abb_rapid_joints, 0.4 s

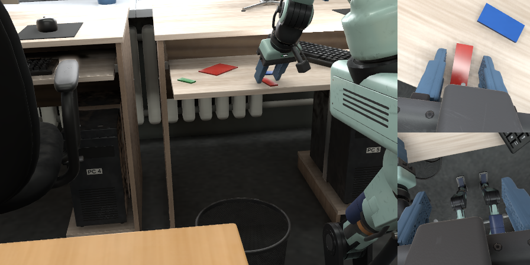R joints -41 45 -26 76 -4 61 23, 430 7 868, 0 0 -100, 0 -100 0, 94. L joints -29 63 -41 103 1 -17 26, 475 186 660, 55 15 -82, 26 -97 0, 45. Torso joints 276. Camera -742 484 1041, 91 -8 -40, -10 -99 -3
T_ROB_R: MoveAbsJ [-41.1,45.4,-26.0,76.4,-4.1,60.7,22.9], vmax, fine, tool0;
T_ROB_R: g_MoveTo 94.0;
T_ROB_L: MoveAbsJ [-29.3,62.5,-41.4,103.5,1.3,-16.9,26.4], vmax, fine, tool0;
T_ROB_L: g_MoveTo 44.6;
Set_torso [276.4];

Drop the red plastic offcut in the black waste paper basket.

T_ROB_R: MoveAbsJ [-41.1,45.5,-26.0,76.2,-4.1,60.8,22.9], vmax, fine, tool0;
T_ROB_L: MoveAbsJ [-28.8,62.9,-41.1,103.2,1.0,-17.4,26.2], vmax, fine, tool0;
T_ROB_L: g_MoveTo 4.6;
